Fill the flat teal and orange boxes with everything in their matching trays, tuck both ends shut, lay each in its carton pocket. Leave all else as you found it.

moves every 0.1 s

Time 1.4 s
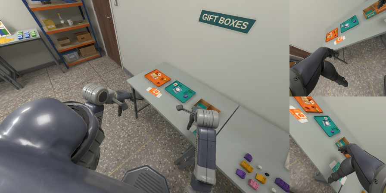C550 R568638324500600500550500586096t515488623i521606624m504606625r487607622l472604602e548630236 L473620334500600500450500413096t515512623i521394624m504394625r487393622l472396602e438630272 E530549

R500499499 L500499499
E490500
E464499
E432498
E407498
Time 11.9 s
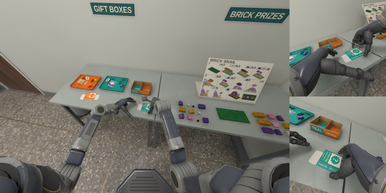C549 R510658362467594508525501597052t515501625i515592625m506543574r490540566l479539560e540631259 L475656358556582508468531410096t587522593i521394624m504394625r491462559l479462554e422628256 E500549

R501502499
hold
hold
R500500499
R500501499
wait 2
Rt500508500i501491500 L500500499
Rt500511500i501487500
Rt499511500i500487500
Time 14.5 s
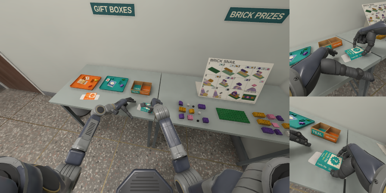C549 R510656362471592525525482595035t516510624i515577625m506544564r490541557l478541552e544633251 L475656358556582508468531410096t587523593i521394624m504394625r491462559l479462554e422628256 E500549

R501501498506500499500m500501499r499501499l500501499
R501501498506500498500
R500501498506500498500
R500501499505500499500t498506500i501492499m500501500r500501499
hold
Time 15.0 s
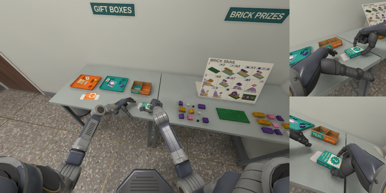C549 R510656362473590534524472593031t517514624i515576625m506545563r490542556l478542551e546633248 L475656358556582508468531410096t587523593i521394624m504394625r491462559l479462554e422628256 E500549

Rt498509499i501488498
hold
hold
R503499498502500505500 L503507498500503500500
R505497498504500511500 L505513497500505500500
R506495498504500512500 L505510498
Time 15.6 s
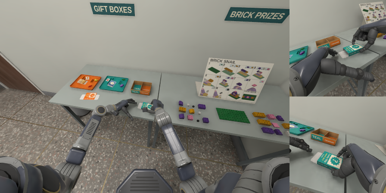C549 R511655361464586537527472592031t515514624i515575625m506545563r490543556l478542551e548634245 L476659358556582506464531412096t587523593i521394624m504394625r491462559l479462554e422628256 E500549

R505494498504500511500 L505505498
L507503496
R501498499501500502500t501510499i501489498 L509502495
R500500499500500500500 L510500496
R499501499500500498500 L510498497
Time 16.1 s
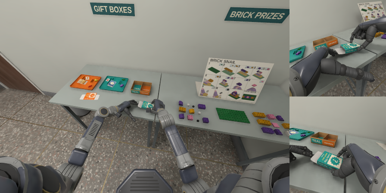C549 R511654361458582539529471591031t515514624i515575625m506545563r490543556l478542551e550634243 L480661356556582506464531412096t587523593i521394624m504394625r491462559l479462554e424629256 E500549

R498502500499500496500 L508498497
R497502500498500494500 L506498497
R497502500497500492500 L505499497
R497502500497500492500 L505500498
R498502500498500492500 L504500498
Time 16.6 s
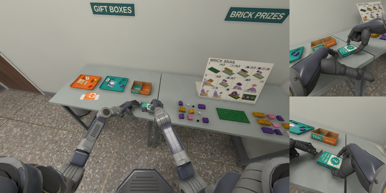C549 R510655361469588536526472592031t515514624i515575625m506545563r490543556l478542551e548634246 L483660356556582506464531412096t587523593i521394624m504394625r491462559l479462554e425629255 E500549

R498502500498500493500 L503499498
L504497498
R500502499 L505495498
R501502499500500499500 L506496497
L507498497
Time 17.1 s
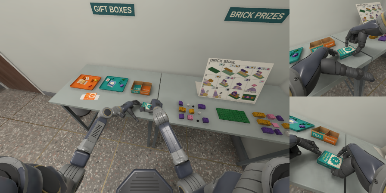C549 R510656362474590534524472593031t516515624i515576625m506545563r490543556l478542551e547633248 L486659355556582506464531412096t587523593i521394624m504394625r491462559l479462554e425629255 E500549

L507500497
L506501498
L505501498i501500500
L503502498i502501500
L499500499501500504500i504501501
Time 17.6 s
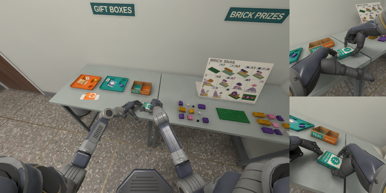C549 R510656362474590534524472593031t516515624i514576625m506545563r490543556l478542551e547633248 L487659355556583507465531412096t587523593i520393624m504394625r491462559l479462554e427630255 E500549

L496498500502499507500i505502501
L492496501503498508500i504507503
L488496502503497508500i501507502e496499498
L487497503502497508500i498501500
L488498503502498507500i497496499
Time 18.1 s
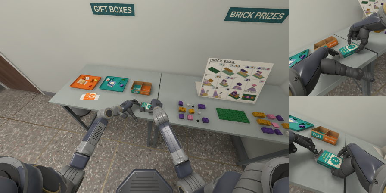C549 R510656362474590534524472593031t516515624i515576625m506545563r490543556l478542551e546633248 L481658356543589513464530412096t587523593i523398625m504394625r491462559l479462554e426630254 E500549

L493499502501499505500i497496499
L497500501501499503500i498498499
Li499499500
L500499499500500501500
hold
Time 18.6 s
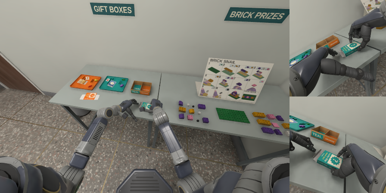C549 R510656362474590534524472593031t516515624i515576625m506545563r490543556l478542551e546633248 L479658356539591514464529412096t587523593i521395624m504394625r491462559l479462554e425630254 E500549

hold
L503499498
L506498497
L506500497
L504502498
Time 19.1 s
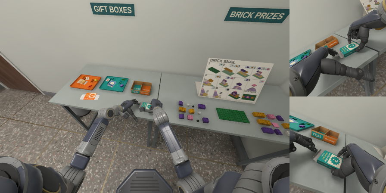C549 R510656362474590534524472593031t516515624i515576625m506545563r490543556l478542551e546633248 L481658356539591514464529412096t587523592i521395624m504394625r491462559l479462554e426630253 E500549

L503503499
L503503499
L502503498
L501503498
L501503499
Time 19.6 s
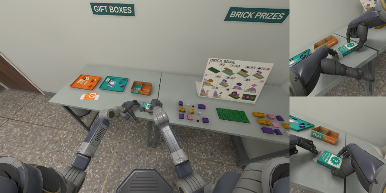C549 R510656362474590534524472593031t516515624i515576625m506545563r490543556l478542551e546633248 L482660356539591514464529411096t587523592i521394624m504394625r491462559l479462554e427630253 E500549

L502503499i501501500
L503503499i501503501
L502503499i501506502
Rt499508500 L502502498500500499500i501507502
L502501498499501498500i500507502
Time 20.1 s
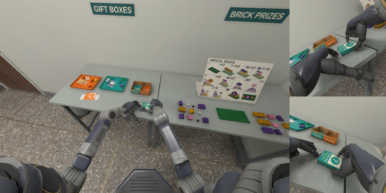C549 R510656362474590534524472593031t516515624i515576625m506545563r490543556l478542551e546633248 L483661355540591514464530411096t587523592i521399625m504394625r491462559l479462554e428630253 E500549

L502501499498503496500i500506502
R500502499 L503501499498504495500i499507502
Li500504501
Li501498500
L502501498499501500500i503493498
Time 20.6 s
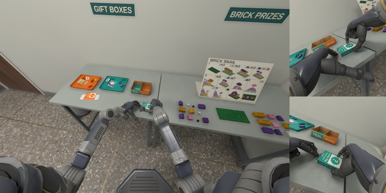C549 R510656362474590534524472593031t516515624i515576625m506545563r490543556l478542551e547633248 L484662355545589511463530412096t587523592i520398626m504394625r491462559l479462554e426630254 E500549

Li505490497
Li506488496
Rt500509499i502489499 Li505490496
Li501495498
Li496505502m500501500
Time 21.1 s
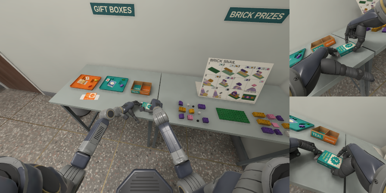C549 R510656362474590534524472593030t516516624i515577626m506545563r490543556l478542551e546633248 L484662355545589510462530412096t587523592i525385621m504393625r491462559l479462554e426630254 E500549

L500501500499502499500i492507503m500502501
L500501500499503498500i491509503
L500501500499503497500i493510503m500503501
L500501500499504497500i498508503
L500501500499504497500i503508503
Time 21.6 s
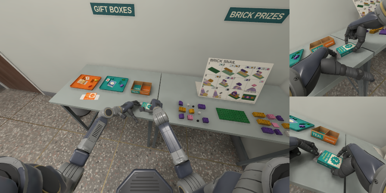C549 R510656362474590534524472593030t516516624i515577626m506545563r490543556l478542551e546633248 L484661356550586508459531414096t587523592i516397625m503395626r491462559l479462554e424629256 E500549

L500502499499504497500i508505502m501501500
L501502499498504498500i508500501m501499500
L502501499498505498500i509496499m501498499
L502501499498506498500i509494498m500498499
L501501500498506499500i506495498
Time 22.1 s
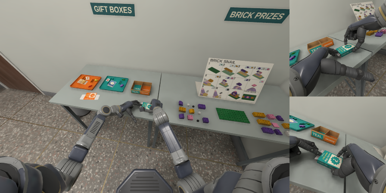C549 R510656362474590534524472593030t516516624i515577626m506545563r490543556l478542551e547633248 L483662356554584502455531417096t587523592i527392623m505393625r491462559l479462554e422627260 E500549

L501500500498505499500i499498499m499500500
L501499500499505499500i492501500
L501500500499506499500i491505501
L500499501499506499500i491506502
L500500501499505499500i493507502
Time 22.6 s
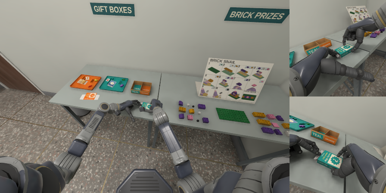C549 R510656361474590534524472593030t516516624i515577626m506545563r490543556l478542551e546633248 L483661357556582495448531421096t587523592i518394624m502395625r491462559l479462554e420625265 E500549

L500500501499505499500i495506501m502499500
L500500501499506499500i499505501m504497500
L500500501498506499500i503502501m507495500
L501500500498506499500i506496499m509492499
L502500500498506499500i508493498m509491498
